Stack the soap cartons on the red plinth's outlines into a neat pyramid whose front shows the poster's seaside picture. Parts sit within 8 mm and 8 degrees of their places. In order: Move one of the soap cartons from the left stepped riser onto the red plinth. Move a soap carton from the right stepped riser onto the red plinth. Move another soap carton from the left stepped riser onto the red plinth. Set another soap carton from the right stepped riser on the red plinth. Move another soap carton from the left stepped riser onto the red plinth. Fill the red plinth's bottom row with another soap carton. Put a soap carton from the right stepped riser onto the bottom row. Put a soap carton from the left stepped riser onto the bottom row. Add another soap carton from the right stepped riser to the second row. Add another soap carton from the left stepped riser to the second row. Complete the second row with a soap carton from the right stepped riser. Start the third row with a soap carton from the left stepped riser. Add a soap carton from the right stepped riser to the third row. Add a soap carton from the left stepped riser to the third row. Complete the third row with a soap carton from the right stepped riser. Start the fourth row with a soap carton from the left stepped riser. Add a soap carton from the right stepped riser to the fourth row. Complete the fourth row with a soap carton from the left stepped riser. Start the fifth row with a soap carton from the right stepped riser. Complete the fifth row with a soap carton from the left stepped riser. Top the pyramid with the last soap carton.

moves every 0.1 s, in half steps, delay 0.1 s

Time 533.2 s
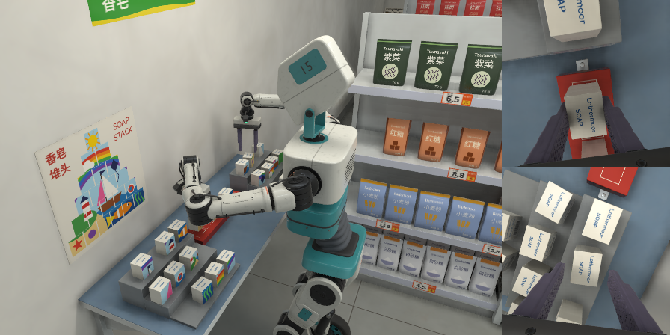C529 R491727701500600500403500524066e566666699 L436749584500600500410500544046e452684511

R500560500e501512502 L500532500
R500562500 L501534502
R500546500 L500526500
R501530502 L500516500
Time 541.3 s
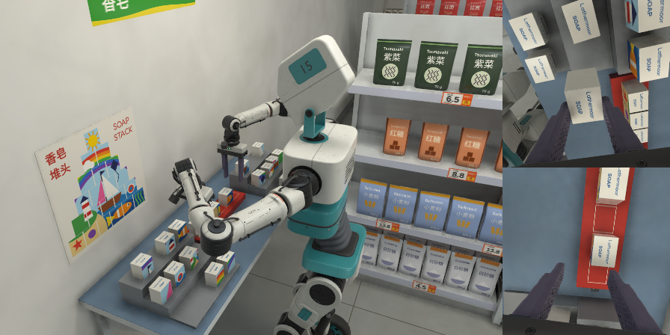C529 R475732644500600500412500548066e537662687 L451724554516595526413501550046e466677468

R553484573502504499500e572498536 L520506609
R553486573e571500530 L520506609501498502500
R552488574499502498500e573502526 L520504609500496500500
R553490575 L520504609
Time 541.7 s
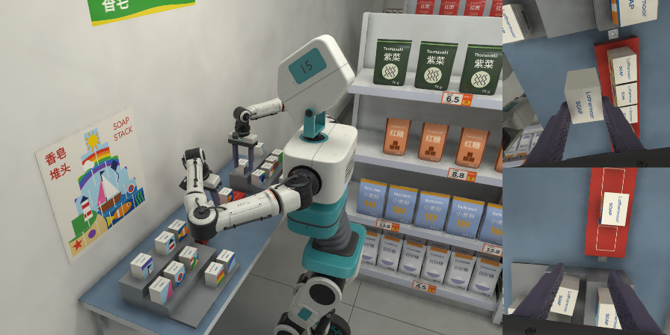C529 R487729660500600500413499550066e554662695 L456726578515595526413501549046e456678488

R553494575502502499500 L522506608503498501500
R553498573502504499500 L522506608e490494600
R553502573 L519506608501498502500e497492600
R553508575500502500500 L519504608501496502500e505494605
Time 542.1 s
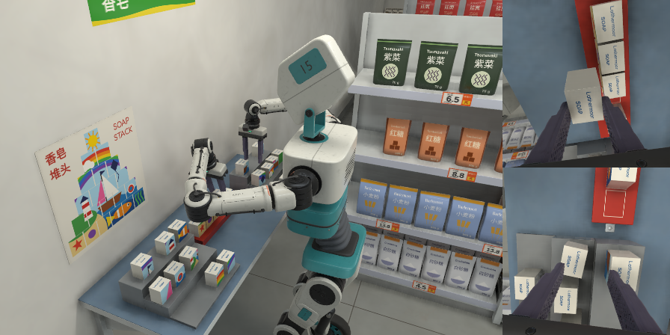C529 R498727677500600500414500551066e570664700 L460727603515595527412501547046e452678511

R553510575 L520506609e513496602
R552512574502502499500 L520506609503498501500e521496599
R552512574502504499500 L519504608503498501500e529494601
R552512571 L519504608501498502500e539492601
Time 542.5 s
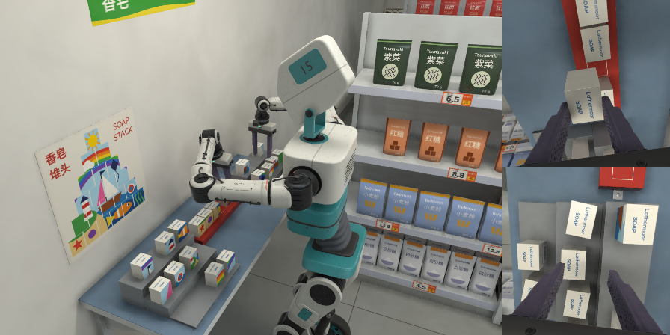C529 R509729691499600500415500552066e585667700 L464729624515595527411501546046e454677535

R549512566 L518506603501496502500e546492597
R535510549502502499500 L513504585
R521506532 L508502559
R510502515 L503500529
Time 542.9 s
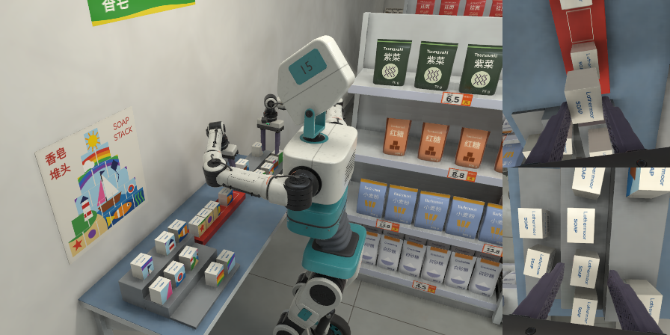C529 R520732707500600500416500554066e595670699 L469730649514595527410501544046e464675556

L498498508
R500500500500500500500
hold
hold
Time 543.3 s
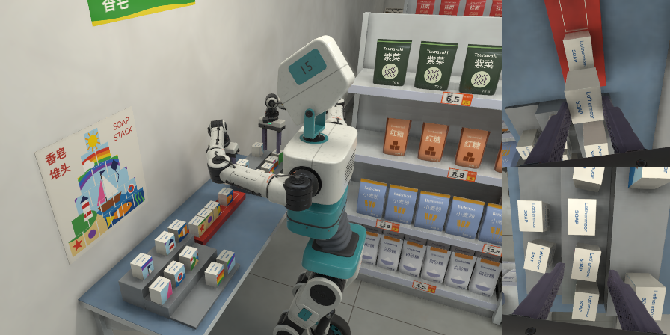C529 R521732709500600500416500554066e596670699 L470730653514595528410500544046e467675560

L500500500
L502500503
L506500513
L509500518
L509500518
